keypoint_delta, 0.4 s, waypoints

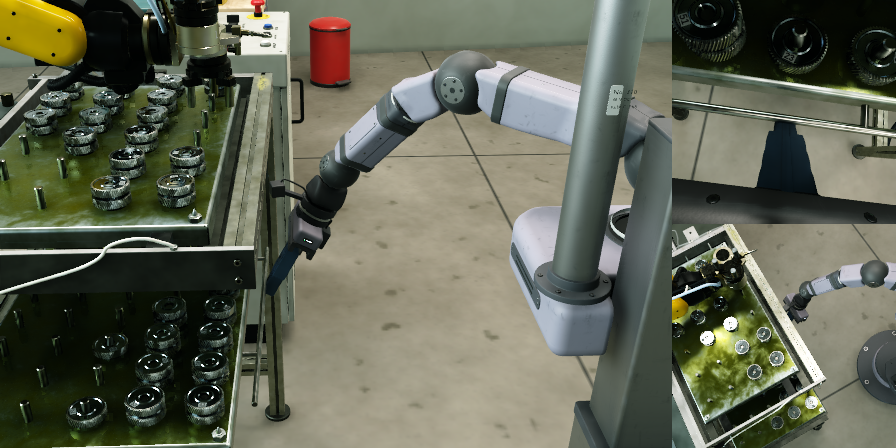R -123 783 1203, -48 88 -3, -4 1 100, 0. Camera 1452, 0 47 88, 100 0 0

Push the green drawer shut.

R502496502497498487496498517
